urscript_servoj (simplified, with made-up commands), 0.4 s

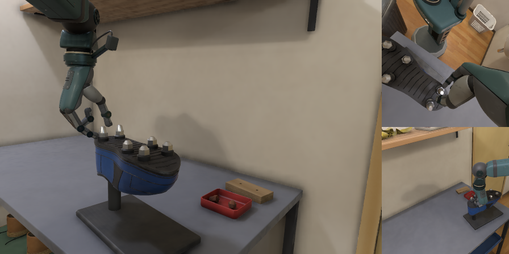R joints -61 18 80 82 -131, 340 425 214, 59 12 -80, -78 -16 -60, 13, tips 15 27 124, 15 66 125, 7 44 74. Torso joints 468. Base. Camera 209 -186 328, 51 84 -17, 86 -51 4
servoj([-1.0572, 0.3161, 1.3958, 1.4312, -2.2814])
rq_move(222)
set_thumb([0.015, 0.027, 0.124])
set_index([0.015, 0.066, 0.125])
set_middle([0.007, 0.044, 0.074])
set_torso([0.468])
set_base([0.000, 0.000, 0.0000])

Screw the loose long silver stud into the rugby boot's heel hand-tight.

servoj([-1.0573, 0.3195, 1.3941, 1.4310, -2.2758])
rq_move(240)
set_thumb([0.015, 0.032, 0.124])
set_index([0.015, 0.062, 0.125])
set_middle([0.006, 0.044, 0.074])
set_base([0.000, 0.000, 0.0002])
